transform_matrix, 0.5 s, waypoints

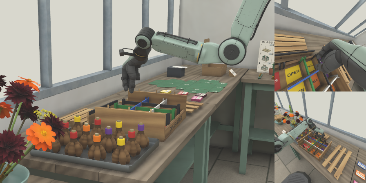R 538 -337 152, 0 -3 -100, 19 -98 3, 18, tips 19 38 149, 31 75 150, 8 75 150, -13 48 80. Base. Camera 776 1284 467, -16 -97 -20, -99 16 1
matrix: 0.982 0.190 0.002 0.538 0.190 -0.981 -0.030 -0.337 -0.004 0.030 -1.000 0.152; gripper: 0.018; thumb: 0.019 0.038 0.149; index: 0.031 0.075 0.150; middle: 0.008 0.075 0.150; ring: -0.013 0.048 0.080
base: 0.000 0.000 0.000

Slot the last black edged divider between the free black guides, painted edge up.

matrix: 0.725 0.689 0.001 0.619 0.689 -0.725 -0.004 -0.324 -0.002 0.003 -1.000 0.152; index: 0.031 0.074 0.150
